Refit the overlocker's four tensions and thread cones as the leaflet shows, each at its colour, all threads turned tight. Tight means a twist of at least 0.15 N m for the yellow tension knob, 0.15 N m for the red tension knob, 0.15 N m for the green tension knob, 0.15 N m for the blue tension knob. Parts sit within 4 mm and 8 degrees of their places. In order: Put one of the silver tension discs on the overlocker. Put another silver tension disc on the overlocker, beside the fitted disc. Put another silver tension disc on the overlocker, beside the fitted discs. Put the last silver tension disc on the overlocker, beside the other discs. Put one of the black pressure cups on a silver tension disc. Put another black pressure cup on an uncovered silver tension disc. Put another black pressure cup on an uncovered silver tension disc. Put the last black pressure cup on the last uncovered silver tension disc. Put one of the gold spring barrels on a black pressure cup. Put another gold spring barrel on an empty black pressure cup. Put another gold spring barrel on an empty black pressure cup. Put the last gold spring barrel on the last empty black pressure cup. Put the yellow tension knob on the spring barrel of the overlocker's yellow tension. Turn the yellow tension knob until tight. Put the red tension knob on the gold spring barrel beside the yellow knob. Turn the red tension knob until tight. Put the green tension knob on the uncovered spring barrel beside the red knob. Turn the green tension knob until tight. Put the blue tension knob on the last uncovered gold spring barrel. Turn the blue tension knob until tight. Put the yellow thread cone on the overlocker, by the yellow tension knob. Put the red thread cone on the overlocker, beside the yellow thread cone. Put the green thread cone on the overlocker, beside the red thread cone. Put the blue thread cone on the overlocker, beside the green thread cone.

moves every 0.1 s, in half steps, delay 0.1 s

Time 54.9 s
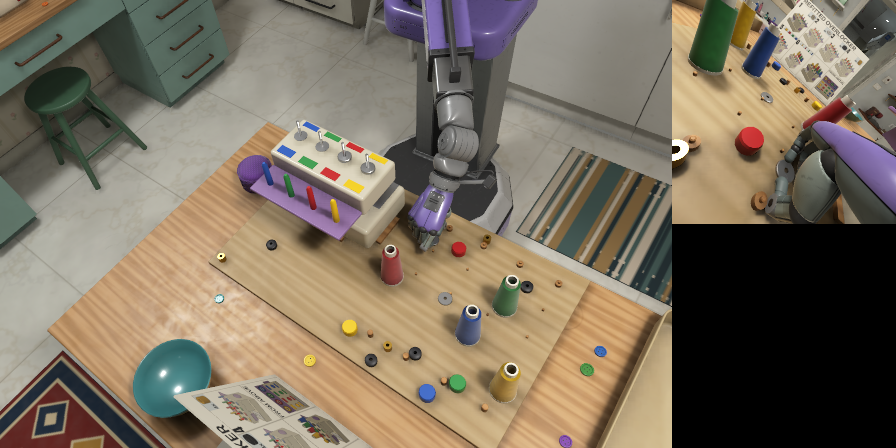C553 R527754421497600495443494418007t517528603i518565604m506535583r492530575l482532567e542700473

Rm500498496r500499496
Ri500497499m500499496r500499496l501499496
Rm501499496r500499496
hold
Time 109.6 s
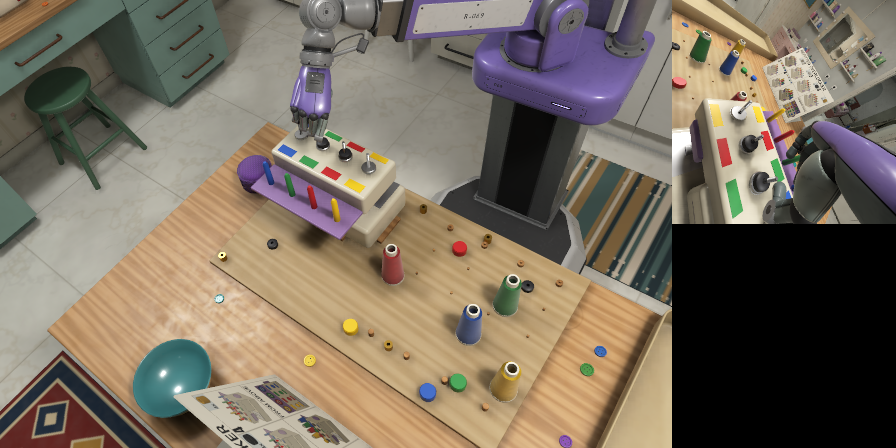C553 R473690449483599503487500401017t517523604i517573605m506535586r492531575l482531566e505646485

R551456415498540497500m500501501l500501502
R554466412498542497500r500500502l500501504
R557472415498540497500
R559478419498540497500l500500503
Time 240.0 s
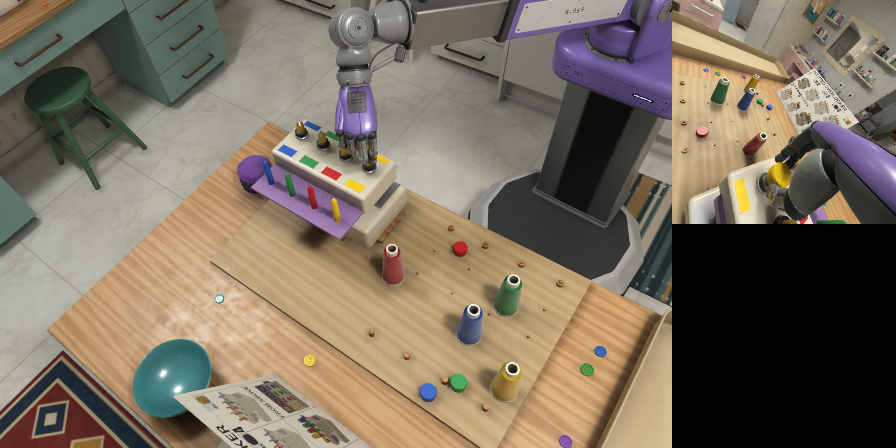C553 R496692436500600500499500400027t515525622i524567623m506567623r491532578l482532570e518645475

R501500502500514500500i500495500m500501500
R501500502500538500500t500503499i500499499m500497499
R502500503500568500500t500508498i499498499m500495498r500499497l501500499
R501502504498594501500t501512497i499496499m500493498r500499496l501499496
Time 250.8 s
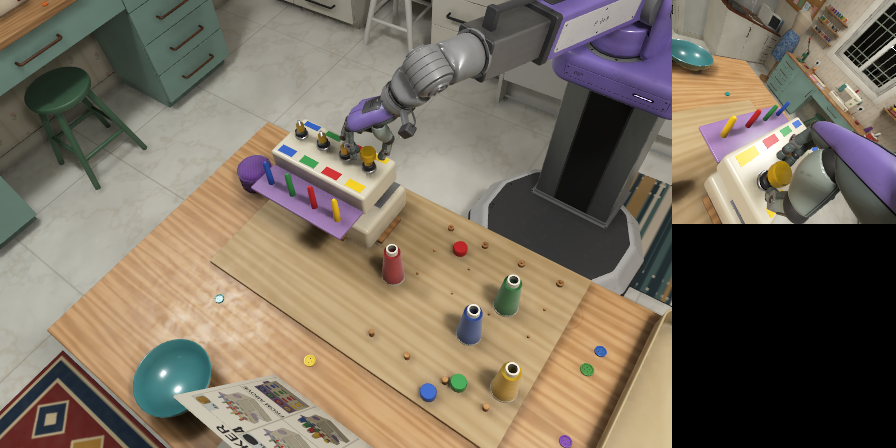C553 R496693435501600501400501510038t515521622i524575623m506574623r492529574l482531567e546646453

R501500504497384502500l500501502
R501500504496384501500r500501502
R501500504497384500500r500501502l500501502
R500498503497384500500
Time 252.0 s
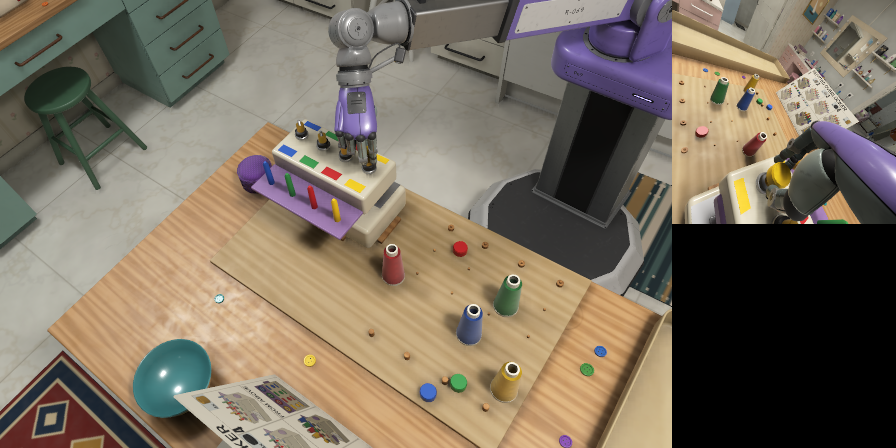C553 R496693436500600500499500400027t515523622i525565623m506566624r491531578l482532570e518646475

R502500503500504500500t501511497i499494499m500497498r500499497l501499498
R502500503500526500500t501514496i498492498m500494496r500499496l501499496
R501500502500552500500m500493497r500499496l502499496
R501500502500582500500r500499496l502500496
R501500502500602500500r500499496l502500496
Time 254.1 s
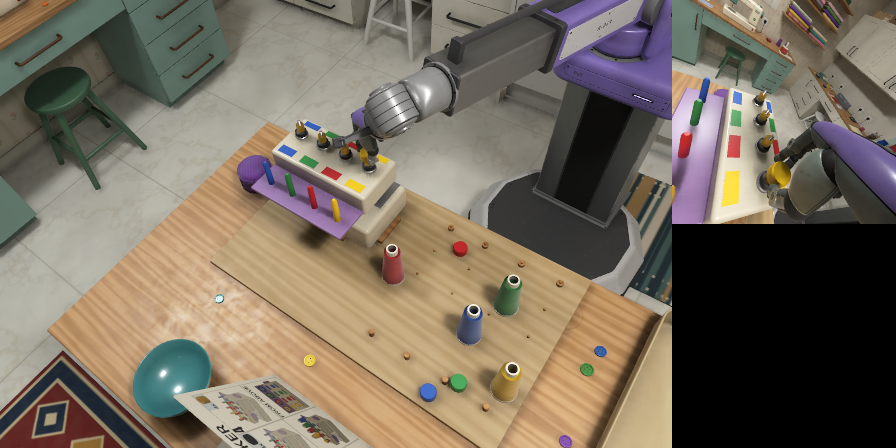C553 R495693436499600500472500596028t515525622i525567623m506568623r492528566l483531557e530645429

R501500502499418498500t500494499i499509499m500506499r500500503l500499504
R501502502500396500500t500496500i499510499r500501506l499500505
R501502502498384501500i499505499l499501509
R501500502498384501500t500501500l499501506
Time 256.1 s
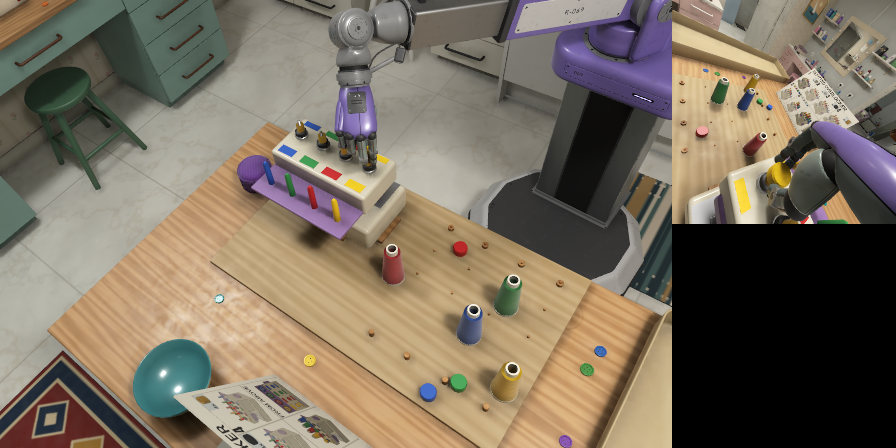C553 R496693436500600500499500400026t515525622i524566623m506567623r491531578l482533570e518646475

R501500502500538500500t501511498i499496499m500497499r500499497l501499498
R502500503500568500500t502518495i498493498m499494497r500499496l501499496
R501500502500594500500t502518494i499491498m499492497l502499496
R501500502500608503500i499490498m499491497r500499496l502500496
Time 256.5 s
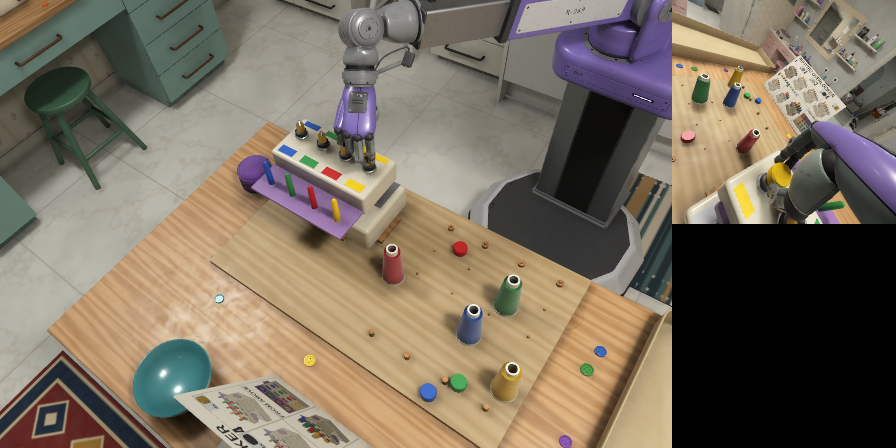C553 R496693436501600500467501406024t515527622i524565623m506567622r491531576l482532567e529646474

R501500502500616503500t502516495m500491497r500499496l502500496
R501500502501618502500r500499496l501499496
R501500502501616502500r500499496l501499496
R501500502501616502500r500499496l500499496
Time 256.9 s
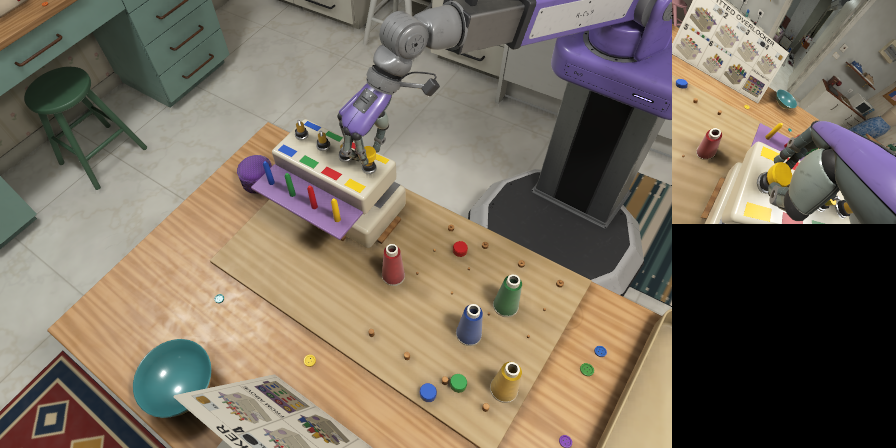C553 R495693436501600500414501448023t514528621i524564623m506567622r491530572l484531563e541646467

R502500503501616502500
R501500504503616500500r500499496l500500497
R501500504503616500500m499490496r500500496
R502500503503616500500
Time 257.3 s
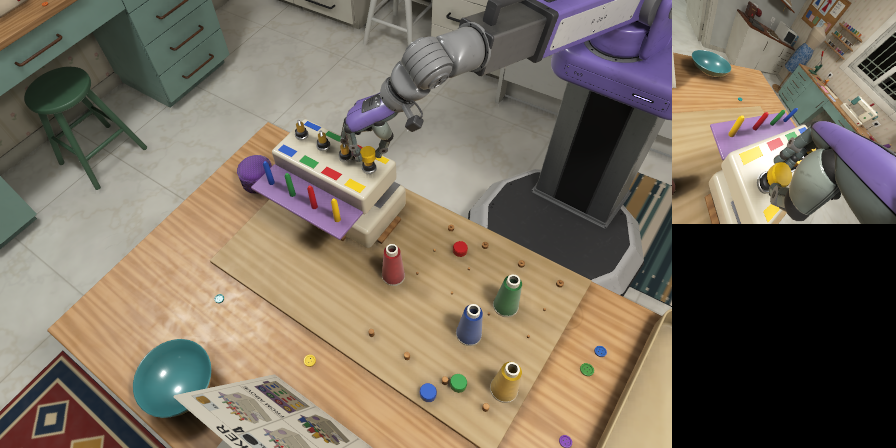C553 R495693436500600499406501534023t513528621i525564623m507567623r492528568l483530558e544646445

R502500503503618500500t506516495r500500496
R502498503502608499500
R504498505502590499500
R504498505502560499500t510516496i496491498
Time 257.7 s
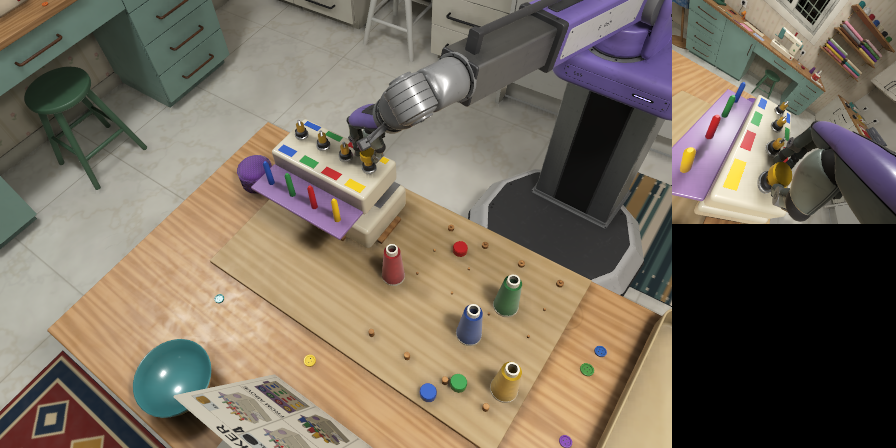C553 R495693436499600499455500589022t510528621i526563623m506567622r492528565l483531557e532645430

R505498504500530497500
Rt512516495i496489497m500492497r500501498
hold
hold
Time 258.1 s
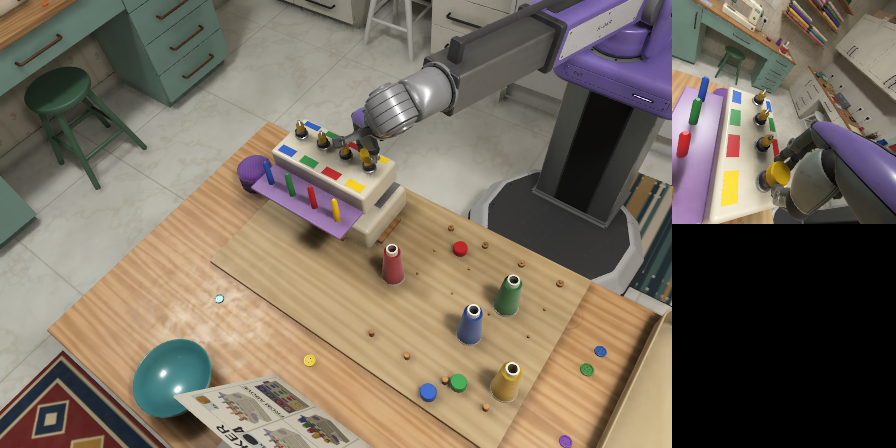C553 R495693436500600500473500596022t510528621i524565623m506566622r492528565l483531557e528645429

Rt506508498i499494499m500496499r500500499
Rt499500500i501500500m499500500r500499500l501500500
Rt500499500m500501500l501500500
Ri500501500l499500500
Rt501499500m500501500l499500500
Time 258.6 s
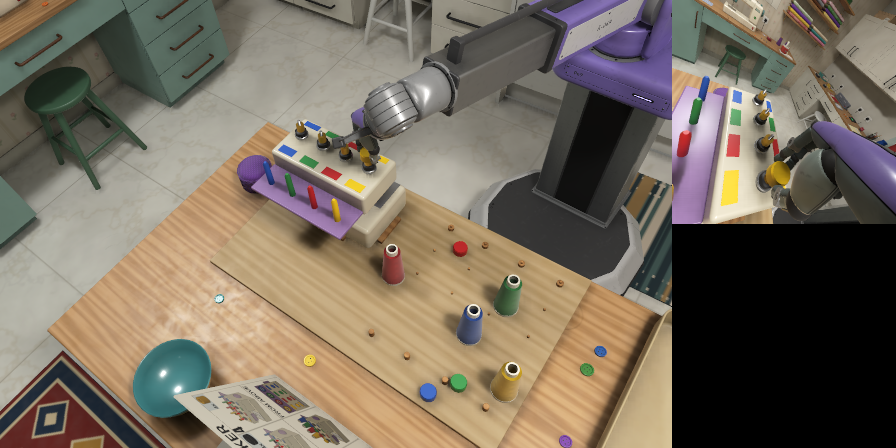C553 R495693436500600500473500596025t509527622i525567623m506568622r492528565l483530556e528645429

Rt501499500i499501500
Rt501495500i499505500m500505500r500500501l501500501
Rt503494500i499509499m500507500r500500503l500500506
Rt504495500r499502507l501499507
Ri499503499r499502507l500501507
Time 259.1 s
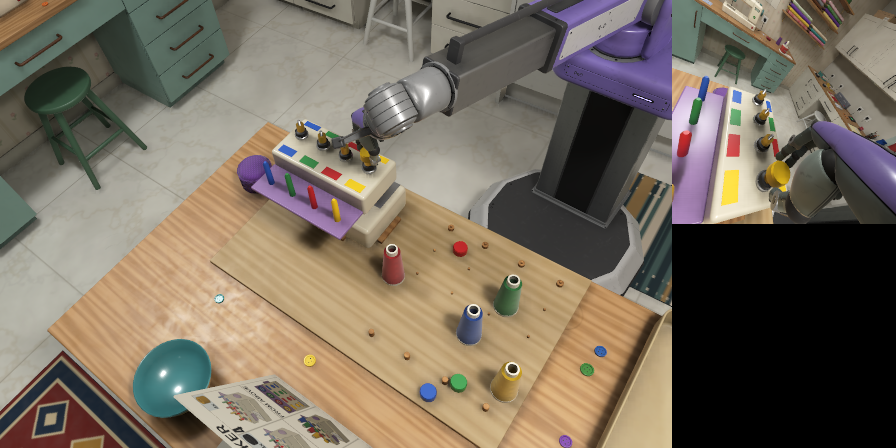C553 R496693436500600500473500596038t512521622i524575623m506574622r492528569l483530560e528645428

Ri500499500m501500500r500501505l500501505
Rt501500500r500501503l500501504
Rr500501503
Rr500501503l500501502
Rr500501503l500501502
Rt501500500l500501502
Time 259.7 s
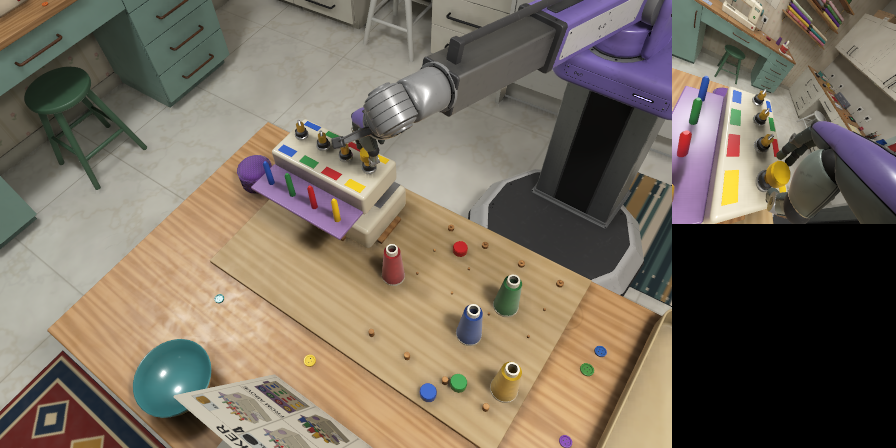C553 R495693436500600500473500596038t514521622i524574623m507574622r492531577l482532567e528645428

Rl500501504
R500500503500498500500
R500500503500480500500
R501502502500458500500
R502502503500434500500
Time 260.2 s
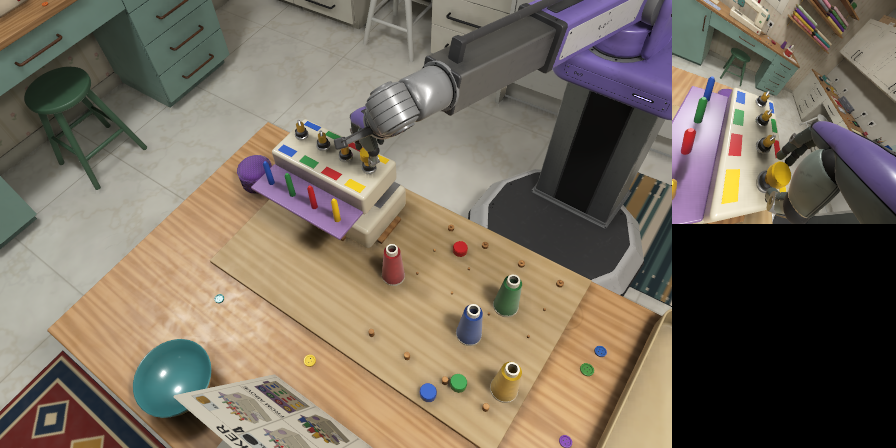C553 R495693436501600500465500594038t515521622i524574623m507574622r492531578l482532570e529645429

R501500502498418501500
R501500502498408501500
R502500503500410503500
R502500503500422503500
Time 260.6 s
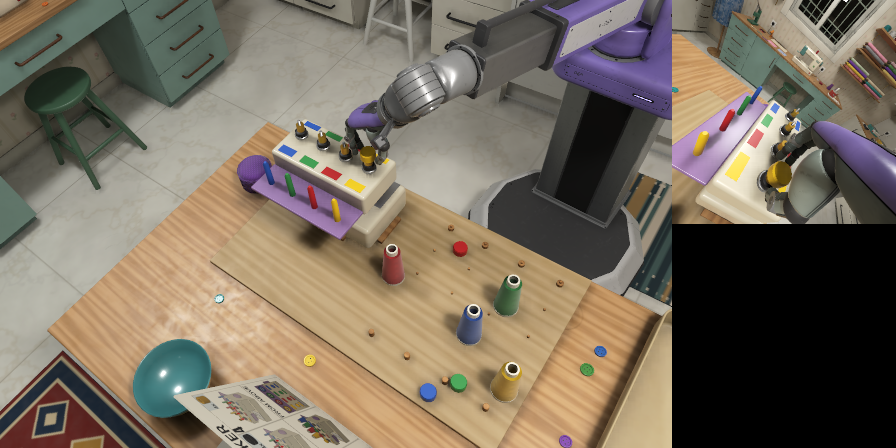C553 R495693436501600500416500555038t515521622i524574623m507574622r492531578l482532570e542646441

R501498502498438501500t500501500
R500498503498464501500t500504500i500496500m499496500
hold
Rt500504500
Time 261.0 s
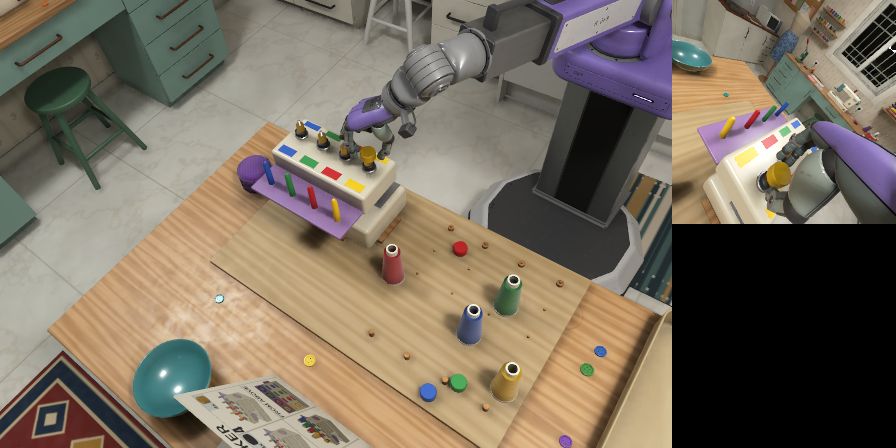C553 R495693436500600500404500529033t515523622i524571623m506571622r492531578l482532570e545646449

Rt500504500i500497500m500496500
Ri500497500
Rt500504500i500497500m500496500
Rt500498500i500497500m500496500
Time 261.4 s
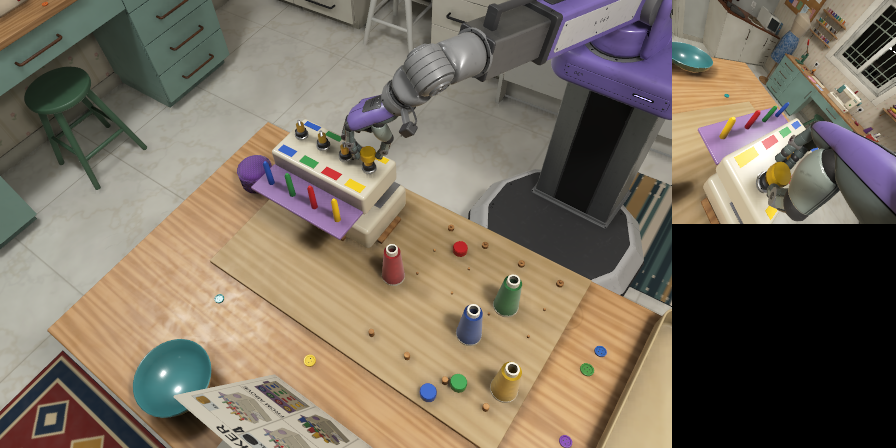C553 R495693436500600500404500529027t515526622i524568623m506567623r492531578l482532570e545646449

Rt500498500i500496500m500501500
Rt500501500i499500500m501500500
Rt501510498i499498500m500497499r500500498l500500499
Rt501517496i499495499m500493498r500499496l501499496
R501502502500504500500t501514496
R501502502500520500500t501514496i499493498m500493498r500499496l502499496
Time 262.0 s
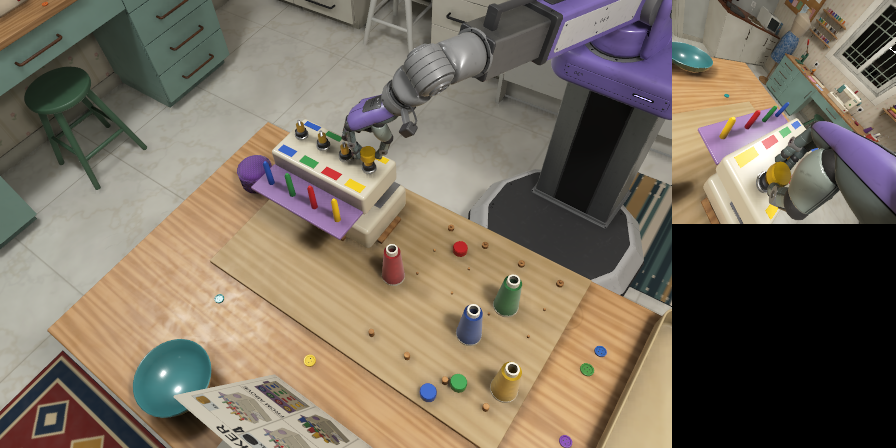C553 R495693436500600500404500530024t515527622i524567623m506567623r492530575l483531567e545646448

R501500502500542500500r500499496l502500496
R500500503500566500500r500499496l501500496
R501500504500582500500t504513496m499492497r500499496l501499496
R501500504500592500500t507516495m499491496r500499496l500499496
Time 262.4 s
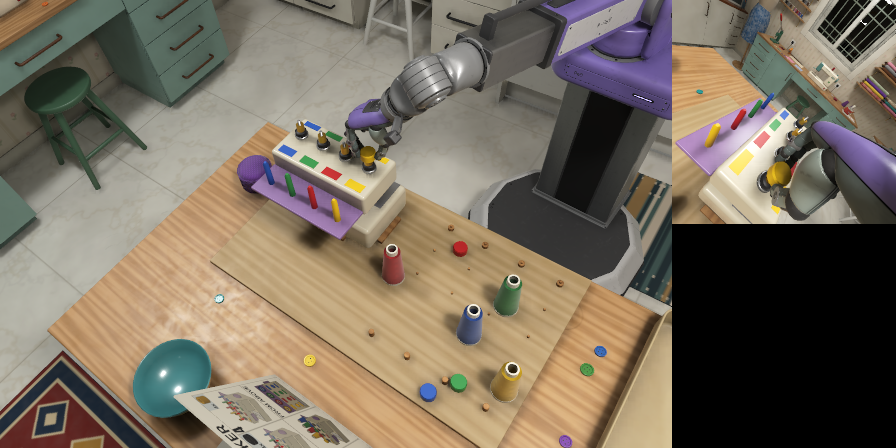C553 R495693436500600500423500564024t510528621i524566622m507568623r492529572l484531562e541646439

R501500504500592500500t509518494i498492498m499489496r500499496l500500496
R502500503502580499500t509519493i498492498m499487495r500499496
R504500505502560499500r500499496
R501498502500534497500t511519494i498490498m499490497r500500496l500500499
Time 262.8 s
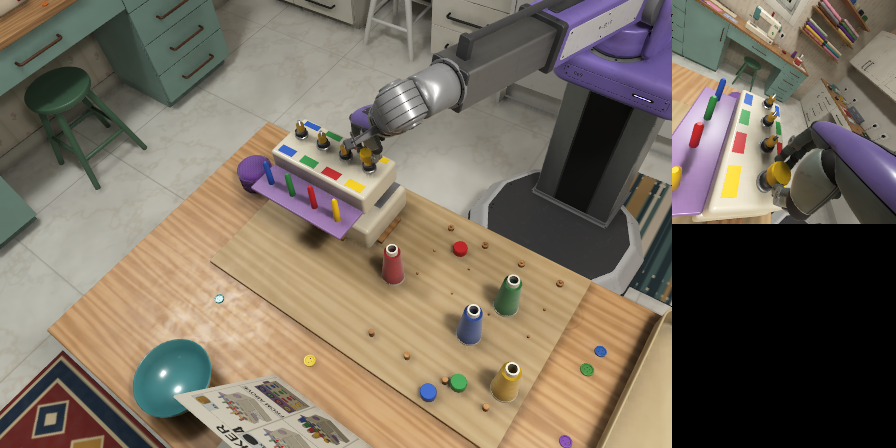C553 R496693436499600500467500595022t510529621i524566622m506566622r492528567l483531558e530645429

R498498501499514498500m499491497
hold
R500500503500502500500t513519493r500501497
hold
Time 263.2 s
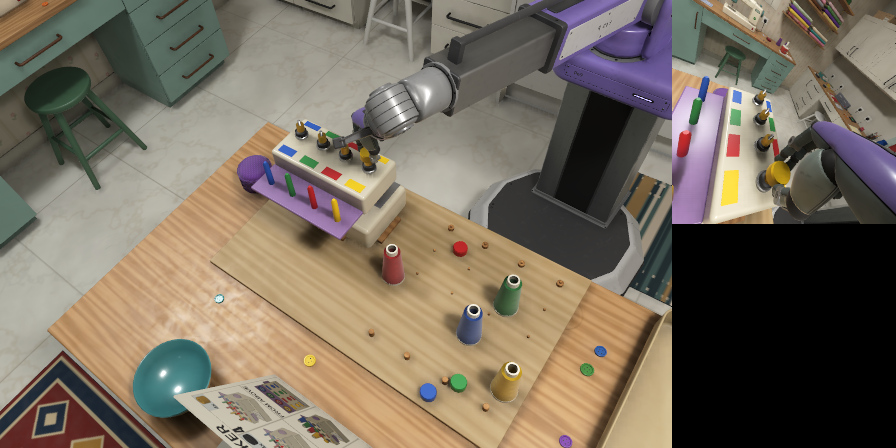C553 R496693436500600500473500596021t509529621i524566623m506565622r492528565l483531557e529645429

Rt514519493
Rt508510497i499495499m500495498r500500499
Rt499500500i499500500m501500500r500500501
Rt500499500i500501500m500501500
hold
Rt502500500i500501500m499501500
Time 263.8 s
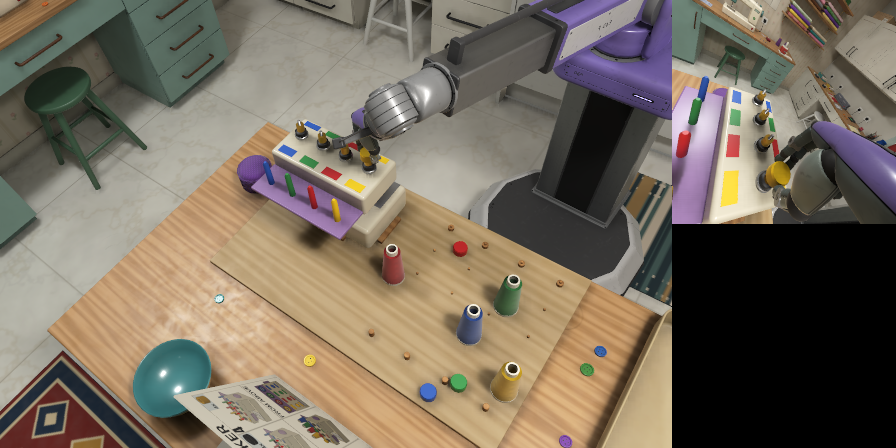C553 R495693436500600500473500596025t508527621i524567623m506567623r492529565l483531557e528645428

R501500502t502499500i500501500m500501500
Rt502495500i500505500m500505500r500500501
Rt504493500i500507500m500506500r499501506l500499505
R501500502t505494500m500505500r499501507l500501509
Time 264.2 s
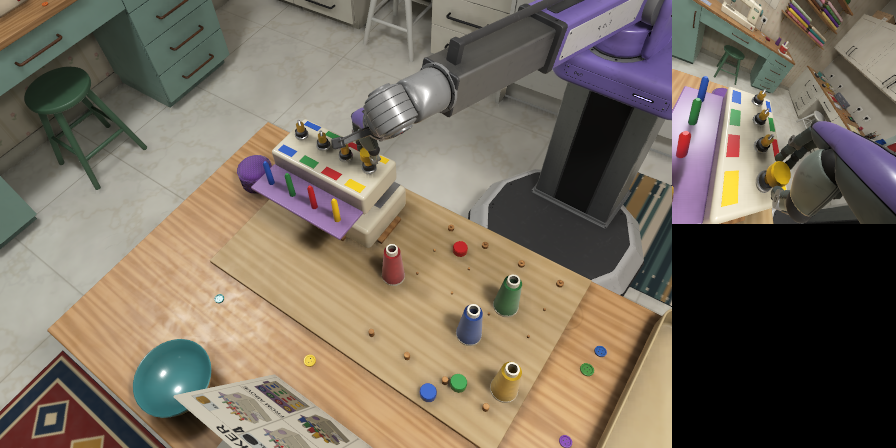C553 R495693436500600500474500597033t510523621i524571623m506571623r492529567l483530558e528645428

Rt504497500i499502500r499501505l500501506
Rr500501503l500501504
Rt501501500r500501503l500500502
Rt501501501l500500502
Rm501501500r500501503l500501502
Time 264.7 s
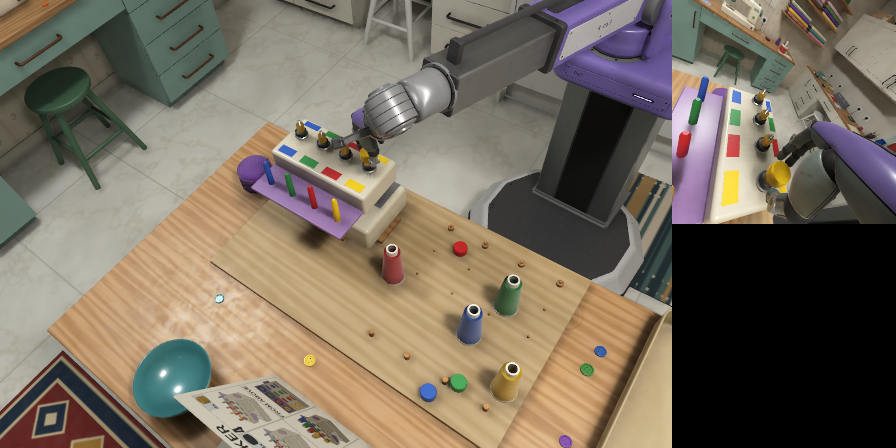C553 R495693436500600500474500597038t515521622i523573623m506574623r492531575l482531566e528645428

Ri500501500r500501503l500501502
Rl500501505
hold
R500498503t500498500i500502500m500502500
R500490503
R504480502
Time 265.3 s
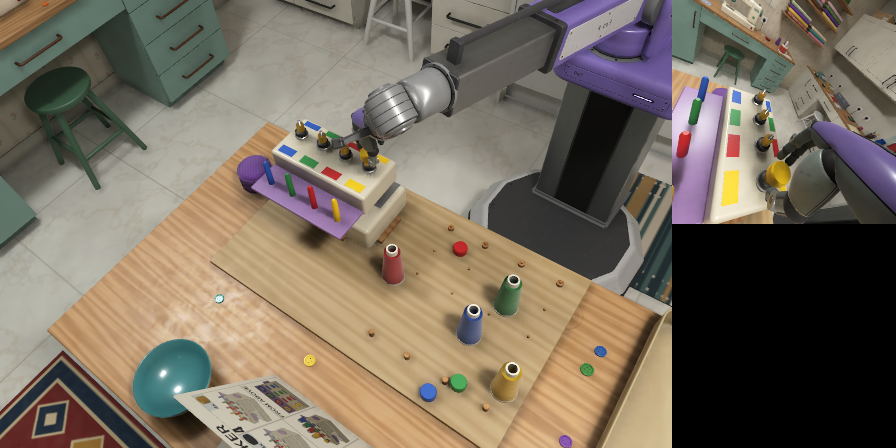C553 R495692436500600500474500597040t515521622i523575623m507575623r492532578l482532570e528644428

R518472507498494501500
R534472509498486504500
R557488513498476507500
R574510509496470508500
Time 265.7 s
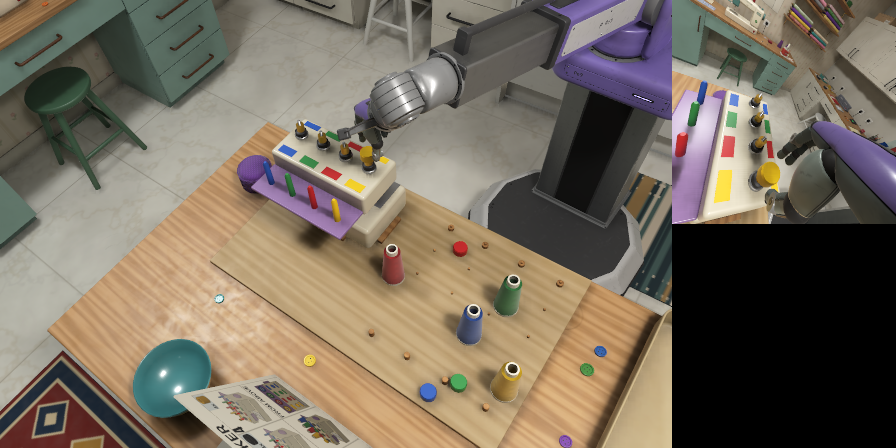C553 R500687437498600499468500595042t515519622i523576623m507576623r492532578l482532570e537641431

R584532502496464508500
R582548493496462508500
R577566480496462508500
R570576467495462506500
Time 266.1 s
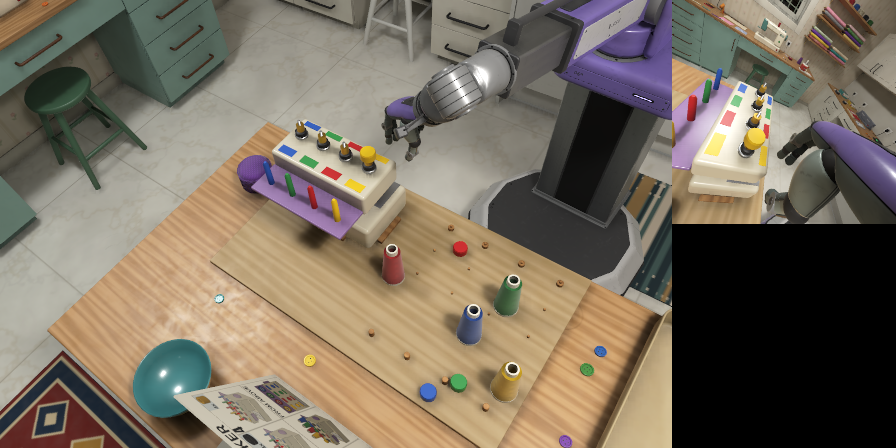C553 R515694436493600496445500584042t515519622i523576623m507576623r492532578l482532570e560650437

R565582459494462505500
R561584455492464506500
R563586453492462506500
R565584457491462504500
